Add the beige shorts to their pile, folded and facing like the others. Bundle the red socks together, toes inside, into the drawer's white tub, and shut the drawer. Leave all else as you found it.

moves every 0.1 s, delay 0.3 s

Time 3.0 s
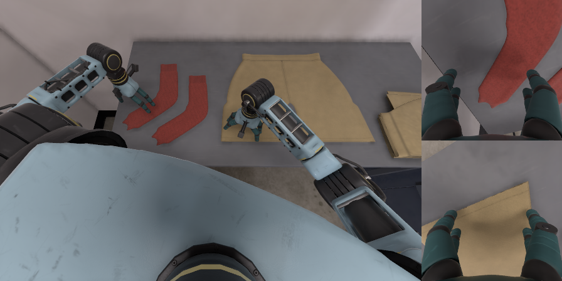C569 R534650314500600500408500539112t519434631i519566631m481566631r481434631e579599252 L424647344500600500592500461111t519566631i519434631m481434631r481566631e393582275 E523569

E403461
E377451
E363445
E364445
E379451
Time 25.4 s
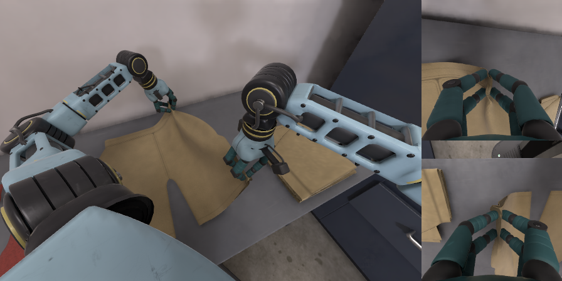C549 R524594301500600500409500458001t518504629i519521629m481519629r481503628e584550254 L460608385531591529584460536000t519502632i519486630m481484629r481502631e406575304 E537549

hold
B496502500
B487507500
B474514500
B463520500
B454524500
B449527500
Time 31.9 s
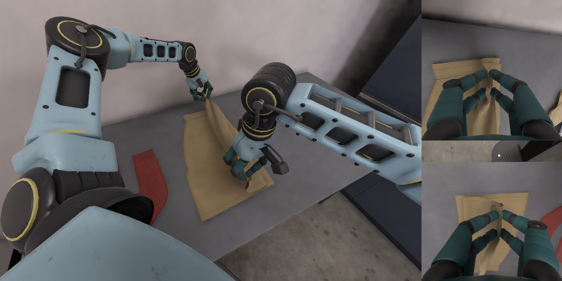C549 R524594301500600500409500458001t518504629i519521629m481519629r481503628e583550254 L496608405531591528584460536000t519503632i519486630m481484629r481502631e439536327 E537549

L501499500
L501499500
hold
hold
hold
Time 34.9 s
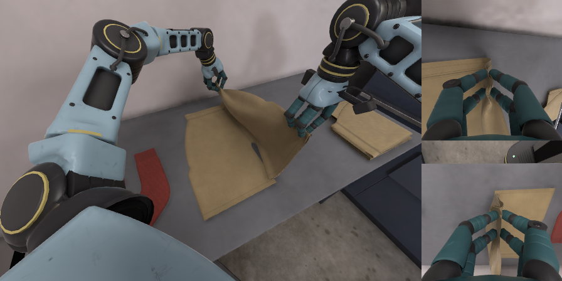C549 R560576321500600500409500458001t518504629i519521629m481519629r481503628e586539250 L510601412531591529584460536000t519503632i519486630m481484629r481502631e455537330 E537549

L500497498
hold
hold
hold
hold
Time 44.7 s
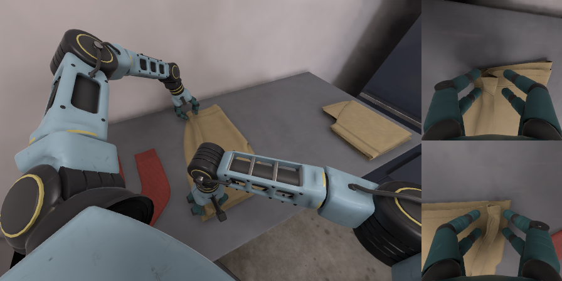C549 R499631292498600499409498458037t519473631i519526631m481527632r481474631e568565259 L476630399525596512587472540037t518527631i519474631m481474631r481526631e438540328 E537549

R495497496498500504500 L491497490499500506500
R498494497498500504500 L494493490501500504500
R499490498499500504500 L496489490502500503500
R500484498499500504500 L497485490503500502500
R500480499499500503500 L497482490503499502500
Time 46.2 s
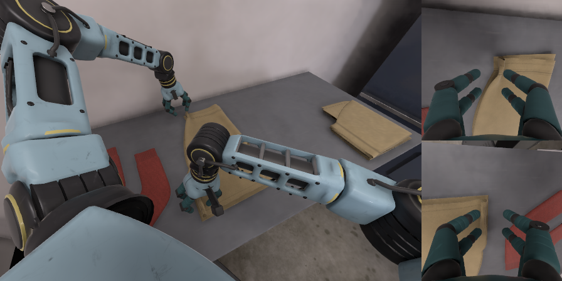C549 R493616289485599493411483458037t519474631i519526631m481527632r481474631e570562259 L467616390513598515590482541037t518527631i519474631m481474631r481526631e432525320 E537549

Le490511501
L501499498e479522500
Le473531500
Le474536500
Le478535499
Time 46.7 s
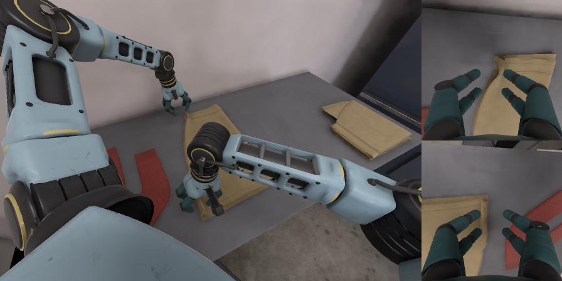C549 R493616289484599493411483459037t519473631i519526631m481527632r481474631e570562259 L467616390512598515590483541037t518527631i519474631m481474631r481526631e431526320 E537549

Le483535500
Le487530499
Le490528499
Le493523499
hold
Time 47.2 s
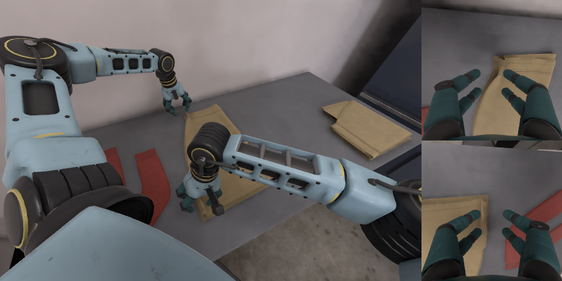C549 R493616289485599493411483459037t519473631i519526631m481527632r481474631e570562259 L468616390512598515590483541037t518527631i519474631m481474631r481526631e419543320 E537549

hold
hold
hold
R505496500501498499500t500496500i500505500m500504499r500495500 L493492494499504500500t500505500i500495500m500495500r500506500
R510493502502496498500t500489500i500511500m500510499r500489500 L486484490498508500500t500510500i500489500m500489500r500511500
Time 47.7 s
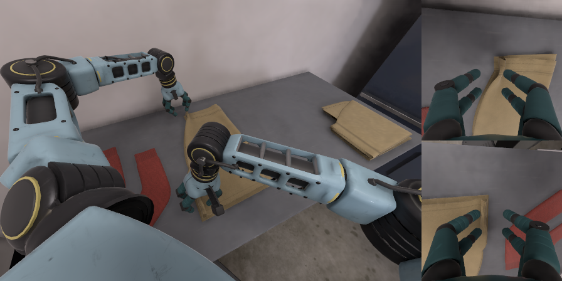C549 R493616289485599493411483459037t519473631i519526631m481527632r481474631e570562259 L467616390512598515590483541037t518527631i519474631m481474631r481526631e418549319 E537549

R514490504502494497500t500490500 L480478486497512500500
R515489504502494497500m500507500 L479476485496513500500t500506500
R516488505502493496500 L479475484495514500500
R517488505503493496500 L480474484495514500500
R518488505503493496500 L481475483495515500500
R519488504503493495500 L482476482495516501500
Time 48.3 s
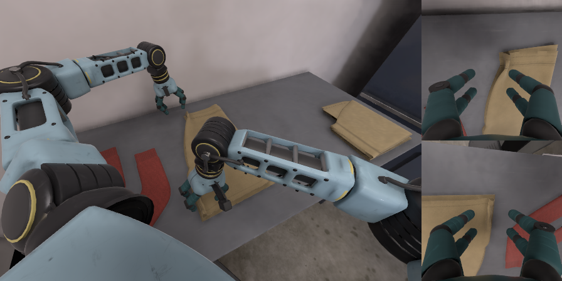C549 R497613291488599494413486453056t519464631i519536631m481535631r481464631e572560259 L462610386514598511594483531056t518536631i519464631m481464631r481536631e413551315 E537549

R519489503503492495500 L484477482495516501500
R520490503503492495500 L486480482494517501500
R521493503503492495500 L491485482495517501500
R521495502502493496500 L495490481495518501500
R521497500502494497500 L498494480498518500500
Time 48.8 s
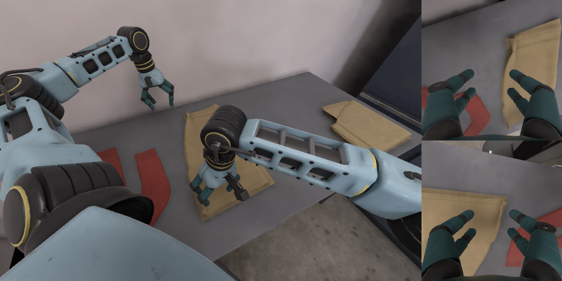C549 R505608293495600497418494443058t519463631i519537631m481537631r481463631e575556258 L453599379515599501598485510058t518537631i519463631m481463631r481537631e408554312 E537549

R522498499502496498500 L501497480501519500500
R523498499502498499500 L503499480503519500500
R523498499502498499500 L504499480504520500500
R523499499502498499500 L506499479503520500500
R524499499502498499500 L507500479504520500500
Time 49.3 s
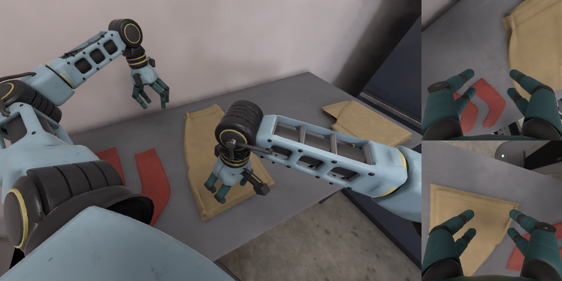C549 R515606295500600501424501435058t519463631i519537631m481537631r481463631e581553255 L450595371514599493597485483058t518537631i519463631m481463631r481537631e406556309 E537549

R524499499502498500500 L509500479504520500500
R525499499502498500500 L511500478504521500500
R525499499502498499500 L513499478504521499500
R525499499502498499500 L515499479504521499500
R525499499502498499500 L517500479504521499500
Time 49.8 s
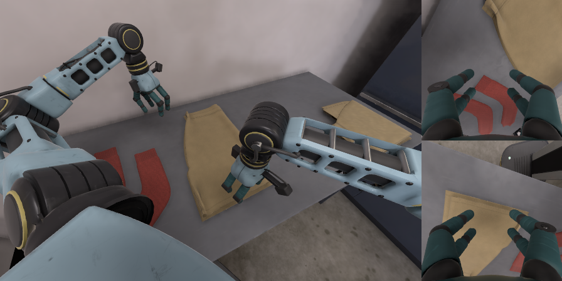C549 R525606295501600504426503433058t519463631i519537631m481537631r481463631e589553251 L453595363512599496588488454058t518537631i519463631m481463631r481537631e403562306 E537549

R525499500502498499500 L519501479504521500500
R525499499502498499500 L521501478504521500500
R525499499502497499500 L524501478504521499500
R524499499 L526501479504521499500
R524499499502498499500 L528501479504521499500
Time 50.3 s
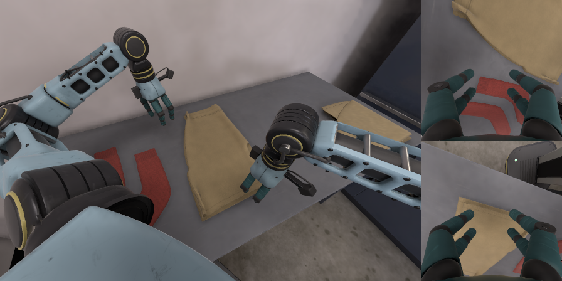C549 R536605296501600508428506430058t519463631i519537631m481537631r481463631e597553245 L460596354511599499568492427058t518537631i519463631m481463631r481537631e402565304 E537549

R524499499502498499500 L530501480504521499500
R524499499502498500500 L532502479504521499500
R524499499502498500500 L534502480504521499500
R524499499502498499500 L536503480504520499500
R523499498502498499500 L539503481504520499500
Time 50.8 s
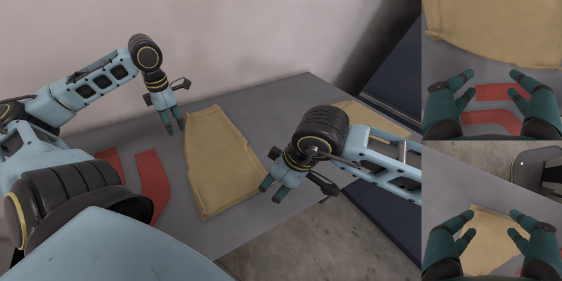C549 R547605296502599510431509428058t519463631i519537631m481537631r481463631e603553239 L471596345511599502541497409058t518537631i519463631m481463631r481537631e403564305 E537549

R523499498502498499500 L540503481504520499500
R522500498502498499500 L542503481503519499500
R522500499502498499500 L544503482503519499500
R521500499502498500500 L545504483504518499500e535465521
R521499499502498500500 L546504483504518498500e539467519
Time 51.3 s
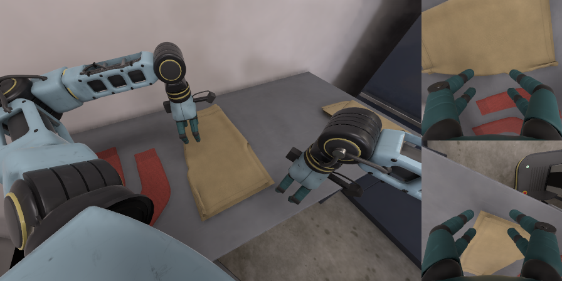C549 R557605296502599513434511426058t519463631i519537631m481537631r481463631e608553232 L488598337512599505510503401058t518537631i519463631m481463631r481537631e408552312 E537549

R520499498 L547504483504518498500e544471518
R519499498502498499500 L548504484503518498500
R519499498502498499500 L549505485503517498500
R518499498 L550505485503516498500
R517499498501498500500 L550505485503515498500
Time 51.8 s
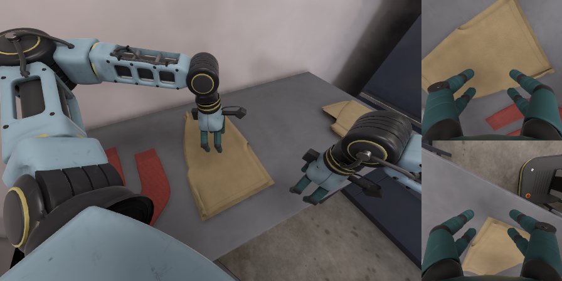C549 R567605296502599516436513424058t519463631i519537631m481537631r481463631e612554226 L507600330514599507482509402058t518537631i519463631m481463631r481537631e424536321 E537549

R516500498501498500500 L550505486503515498500
R516500498502498499500 L549505487503515498500
R515500498 L548505487503514498500e549499503
R514499498502499499500 L547505488503513498500e546508503
R513499499 L544505489503512499500e539526509
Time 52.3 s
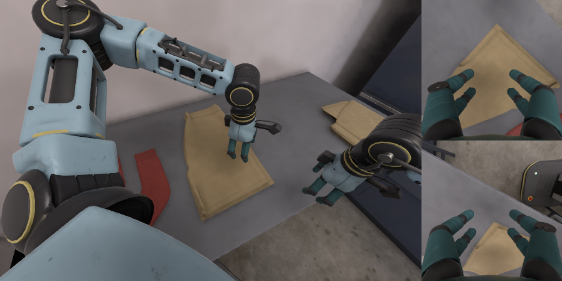C549 R574605296502598518438515423058t519463631i519537631m481537631r481463631e614554221 L529603324516598507458513410058t518537631i519463631m481463631r481537631e447527326 E537549

R508499499501499500500 L530503493502508499500e525528509
L515501497e511519506
Le502507502
hold
hold
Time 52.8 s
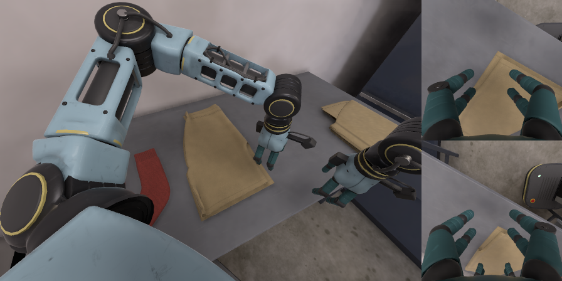C549 R581605296502598520440517422058t519463631i519537631m481537631r481463631e616554217 L548605319517598508442517420058t518537631i519463631m481463631r481537631e465532329 E537549

hold
R500500500
L500500500
L499501500
L499501500
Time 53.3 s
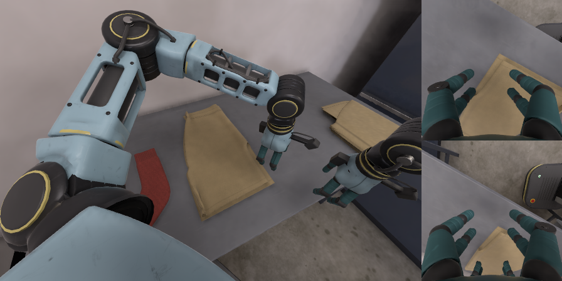C549 R581605296502598520440518422058t519463631i519537631m481537631r481463631e616554217 L549605319519598508441517421058t518537631i519463631m481463631r481537631e466533329 E537549

hold
hold
hold
L498499501
L493498506501498500500
L486495514501495500500e488494499
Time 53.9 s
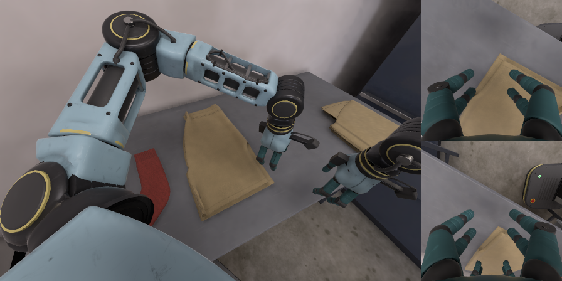C549 R581605296502598520440518422058t519463631i519537631m481537631r481463631e616554217 L549605320519598508441517421058t518537631i519463631m481463631r481537631e466534329 E537549

L478493523501491501500e481489498
L469489531501487501500e474485496
L460487536500483501500e466484494
L452485538498480501500e459484491
L445483538496477499500e452487488
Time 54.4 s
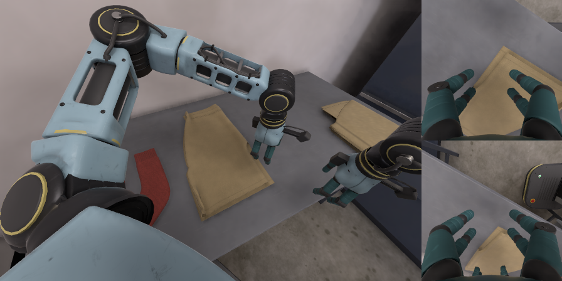C549 R581605296502598520440518422058t519463631i519537631m481537631r481463631e616554217 L544604326518598510447518417058t518537631i519463631m481463631r481537631e462532329 E537549

L441482534494475497500e447490484
L439484527491473494500e443496481
L441487516487472491500e440504478
L448491504482472487500e439514476
L460494491477475483500e444526477
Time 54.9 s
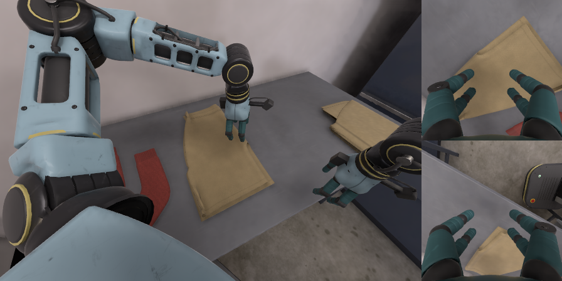C549 R581605296502598520440517422058t519463631i519537631m481537631r481463631e616554217 L522597342517598510477514404058t518537631i519463631m481463631r481537631e442526324 E537549

L475497479473478479500e451537479
L492498468471484477500e459548483
L504500467474490478500e471557489
Re501500501 L510506476482498482500e485561496
Re500499501 L512515488492505488500e499563503
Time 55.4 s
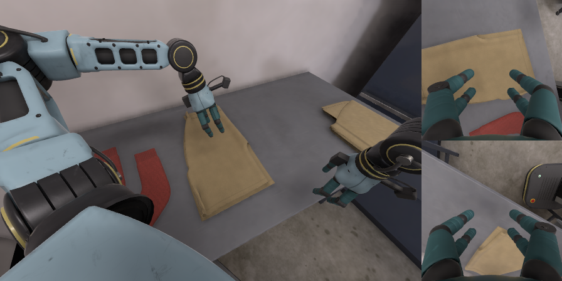C549 R581605296502598520440518422058t519463631i519537631m481537631r481463631e616554217 L504594341541591490515482403058t518537631i519463631m481463631r481537631e415534314 E537549

L517522494500511493500e513563510
L528524493506516497500e528558518
L539524490509519500500e541552524
L547519487512522502500e553541528
L551514485515523505500e561528529
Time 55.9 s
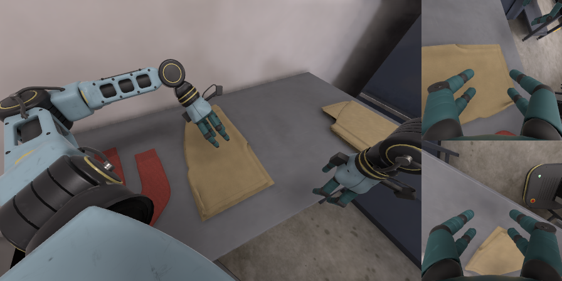C549 R581605296502598520440518422058t519463631i519537631m481537631r481463631e616555217 L509599333558576472506461408058t518537631i519463631m481463631r481537631e409561312 E537549

L552508483518524507500e565515528
L550503483521523508500e566502525
L545499485523522509500e563492521
L540495487524520509500e559484517
L534493491524518509500e553482512
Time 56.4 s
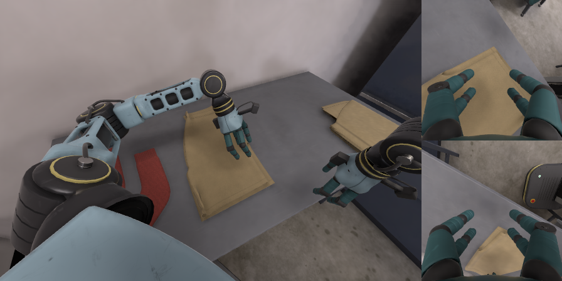C549 R581605296502598520440518422058t519463631i519537631m481537631r481463631e616554217 L532607327541587471472482406058t518537631i519463631m481463631r481537631e437578326 E537549

L528491494523515508500e546479508
L522490496521512507500e538479505
L516490498518509506500e529480503
L512492498514507504500
L507494499509504503500
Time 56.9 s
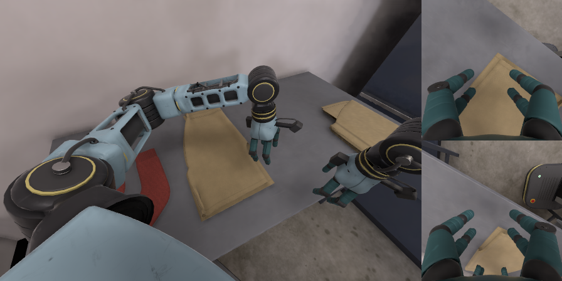C549 R581605296502598520440518422058t519463631i519537631m481537631r481463631e616554217 L546605324524597493449506414058t518537631i519463631m481463631r481537631e456572331 E537549

L503497499505502501500
hold
hold
hold
hold
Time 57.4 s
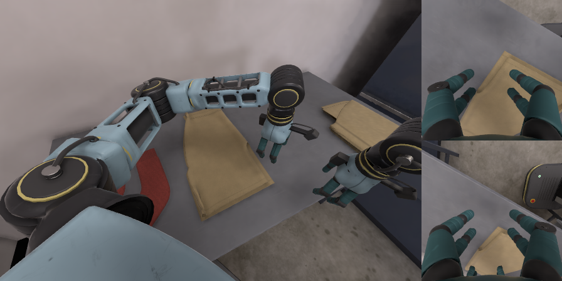C549 R581605296502598520440518422058t519463631i519537631m481537631r481463631e616554217 L550603324519598507442517421058t518537631i519463631m481463631r481537631e466566332 E537549

hold
L499499499
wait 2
B500500501
B503498506
B507495514
L500500500 B512491524
B516489533
B521486542
